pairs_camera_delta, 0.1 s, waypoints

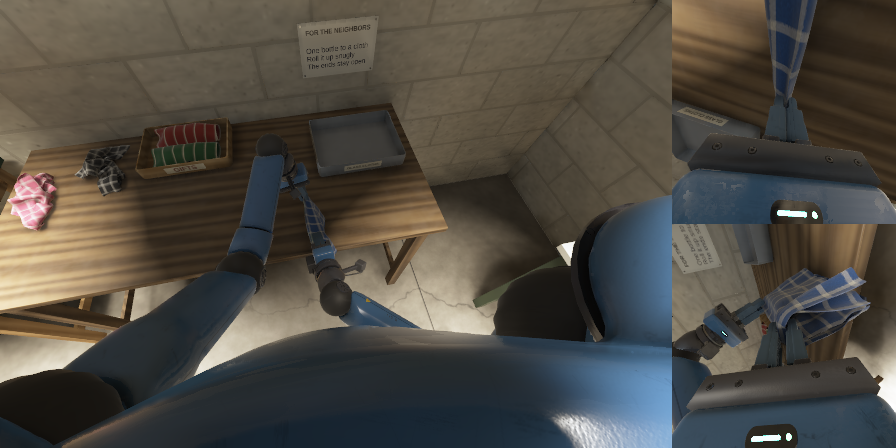R -53 44 763, -25 -54 81, 12 81 58, 13. L -107 -93 858, 25 43 87, -95 28 13, 5. Base. Camera 836, 0 -48 -88

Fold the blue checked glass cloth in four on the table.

R: position x=-19 y=+9 z=+8 rotation rx=+0.8 ry=+0.7 rz=+1.4 grip=-5 | L: position x=-20 y=+8 z=+9 rotation rx=+1.3 ry=+4.9 rz=-2.6 grip=-1 | base forward=+0 left=+0 turn_left=+0.0
